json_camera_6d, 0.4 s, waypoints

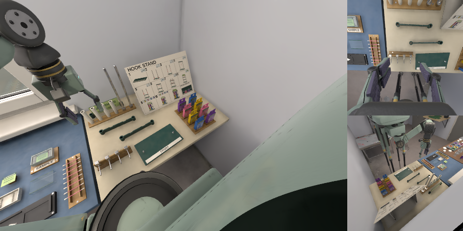R -300 -11 401, 0 64 77, 82 -44 36, 72. Base. Camera 592, 0 -63 -77
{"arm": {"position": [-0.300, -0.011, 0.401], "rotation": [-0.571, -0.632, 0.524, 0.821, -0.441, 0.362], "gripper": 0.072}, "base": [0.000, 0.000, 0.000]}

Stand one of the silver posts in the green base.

{"arm": {"position": [-0.289, -0.117, 0.527], "rotation": [-0.591, -0.624, 0.511, 0.806, -0.459, 0.372], "gripper": 0.030}, "base": [0.000, 0.000, 0.000]}
